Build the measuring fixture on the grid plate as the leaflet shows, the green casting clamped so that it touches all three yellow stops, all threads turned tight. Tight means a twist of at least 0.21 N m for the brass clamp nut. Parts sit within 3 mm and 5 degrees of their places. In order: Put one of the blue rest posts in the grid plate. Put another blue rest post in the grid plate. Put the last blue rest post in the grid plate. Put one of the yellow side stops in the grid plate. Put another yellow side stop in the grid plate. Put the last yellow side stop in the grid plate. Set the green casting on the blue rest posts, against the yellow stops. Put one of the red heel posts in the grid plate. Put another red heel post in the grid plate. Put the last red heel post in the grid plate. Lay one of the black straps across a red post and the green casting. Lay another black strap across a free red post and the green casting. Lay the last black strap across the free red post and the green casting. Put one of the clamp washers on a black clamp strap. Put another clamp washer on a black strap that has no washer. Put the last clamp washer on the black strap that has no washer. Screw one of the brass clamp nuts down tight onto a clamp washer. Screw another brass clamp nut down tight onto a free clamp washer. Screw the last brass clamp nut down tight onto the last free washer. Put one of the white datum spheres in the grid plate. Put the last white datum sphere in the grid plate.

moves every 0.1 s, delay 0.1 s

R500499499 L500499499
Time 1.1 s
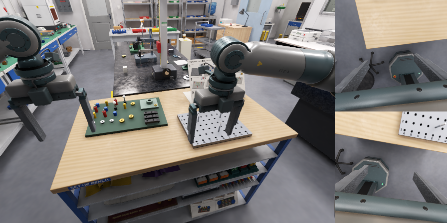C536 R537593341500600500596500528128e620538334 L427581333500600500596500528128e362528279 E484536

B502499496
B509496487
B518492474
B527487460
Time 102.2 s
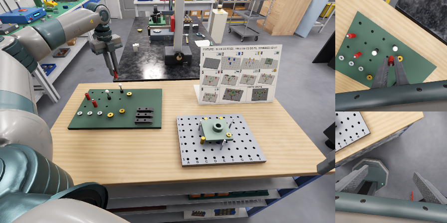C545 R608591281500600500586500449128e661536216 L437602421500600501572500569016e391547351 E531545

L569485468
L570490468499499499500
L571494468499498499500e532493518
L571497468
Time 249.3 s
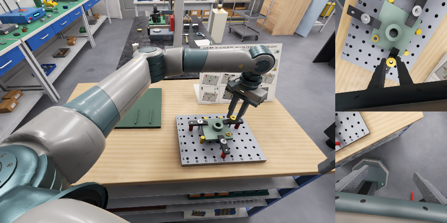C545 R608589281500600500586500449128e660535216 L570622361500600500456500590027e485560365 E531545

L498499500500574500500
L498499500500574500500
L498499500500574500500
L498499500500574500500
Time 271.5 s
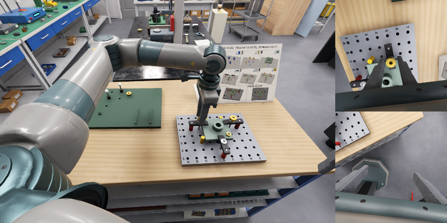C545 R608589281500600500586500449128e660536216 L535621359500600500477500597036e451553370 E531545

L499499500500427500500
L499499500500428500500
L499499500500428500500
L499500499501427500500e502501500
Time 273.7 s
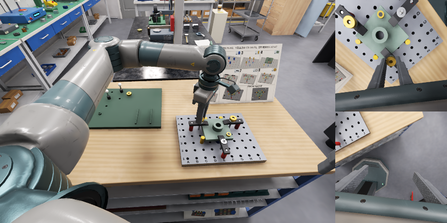C545 R608589281500600500586500449128e660536216 L535621359500600500445500416026e451554370 E531545

L499500499500555500500e502499500
L499500499500566500500
L499500499500571500500
L498500499500572500500
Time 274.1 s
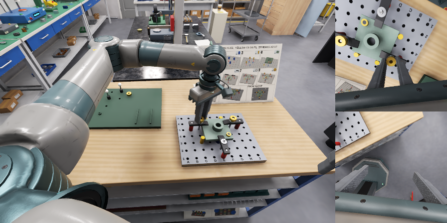C545 R608589281500600500586500449128e660536216 L536621359500600500409500460026e451554370 E531545

L498500499500573500500e501499500
L498500499500573500500
L498500499500573500500
L497500499500573500500
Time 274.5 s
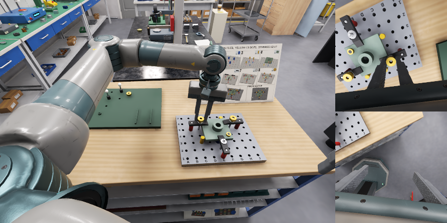C545 R608589281500600500586500449128e660536216 L536621359500600500407500538026e451553370 E531545

L497500499500573500500
L497500499500573500500e501498500
L497500499500573500500
L497500499500573500500
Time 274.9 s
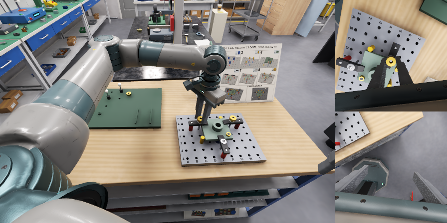C545 R608589281500600500586500449128e660536216 L536621359500600500463500593026e451553370 E531545

L497500500500573500500
L496500500500573501500
L496500500500573501500
L496500500500573501500
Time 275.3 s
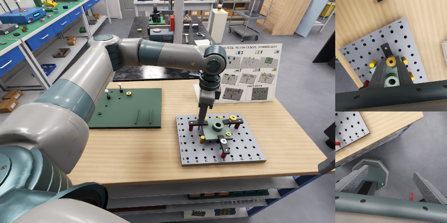C545 R608589281500600500586500449128e660536216 L536621358500600500541500591026e451553370 E531545

L496500501500573500500e500498500
L497500501500573500500
L497500501501573500500
L497500501501573500500
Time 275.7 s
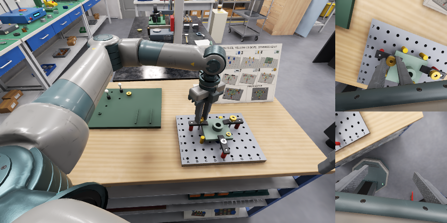C545 R608589281500600500586500449128e660536216 L536621358500600499594500534026e451553371 E531545

L497500501501573500500
L498500501501573500500
L498500501501573500500
L498500501501573500500e502498500
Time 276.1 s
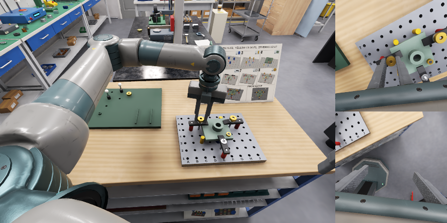C545 R608589281500600500586500449128e660536216 L536621358500600499590500456026e451553371 E531545

L498500501501573500500
L499500501501572500500
L499500501501559500500
L499500501500537500500
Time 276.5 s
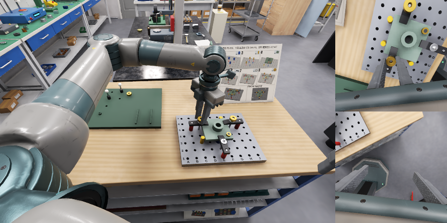C545 R608589281500600500586500449128e660536216 L535621358500600500531500405026e451553371 E531545

hold
hold
hold
hold
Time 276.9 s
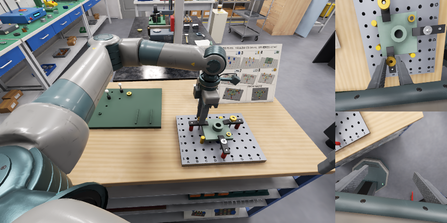C545 R608589281500600500586500449128e660536216 L535621359500600500508500400026e451553371 E531545

L499499500
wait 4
L499499499500500500500
hold
hold
hold
L499499499500500500510
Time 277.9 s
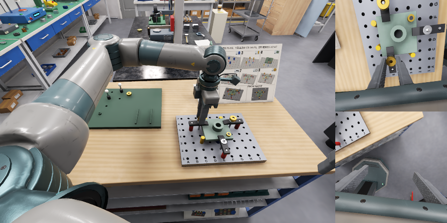C545 R608589281500600500586500449128e660536216 L535621358500600500508500400026e451553370 E531545

hold
hold
hold
L499499500500493500500
L499500500501473499500
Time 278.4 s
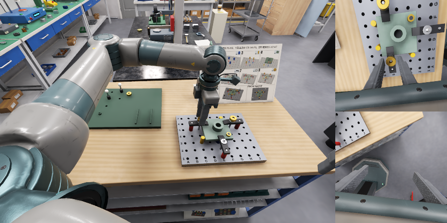C545 R608589281500600500586500449128e660536216 L535621358500600500510500400036e451553370 E531545

L499500500501452499500
L499500500500438500500
L499499500500431500500
L499499500500428500500e503499500
